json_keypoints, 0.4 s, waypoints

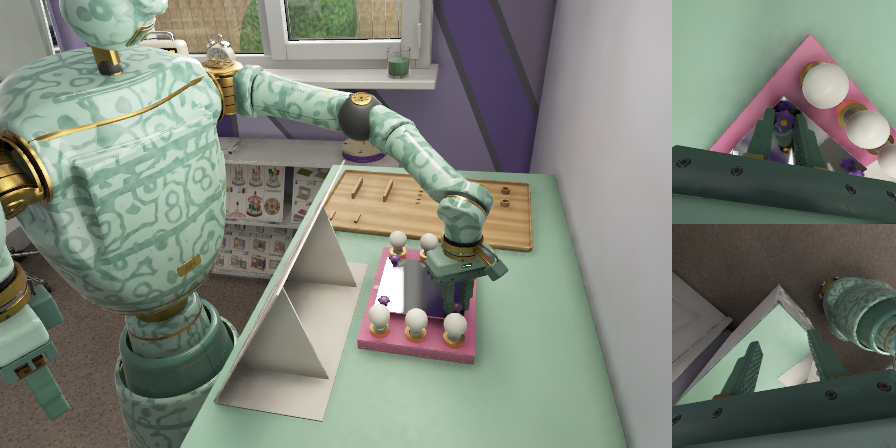R 395 -373 281, 0 1 -100, -98 18 0, 53. L 646 200 65, 1 -2 -100, -66 -75 1, 22. Base. Camera 879 -476 700, -50 68 -54, 83 55 -7
{"right": {"points": [395.0, -374.3, 400.7, 431.1, -379.7, 280.7, 359.1, -366.6, 280.7]}, "left": {"points": [645.0, 202.2, 184.5, 631.7, 183.6, 64.8, 659.6, 215.5, 64.2]}, "base": [0.0, 0.0, 0.000]}

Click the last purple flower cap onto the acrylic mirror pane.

{"right": {"points": [395.0, -374.1, 400.8, 431.1, -379.6, 280.7, 359.1, -366.5, 280.8]}, "left": {"points": [645.0, 202.7, 176.5, 639.1, 192.5, 56.7, 652.5, 207.9, 56.5]}, "base": [0.0, 0.1, -0.001]}
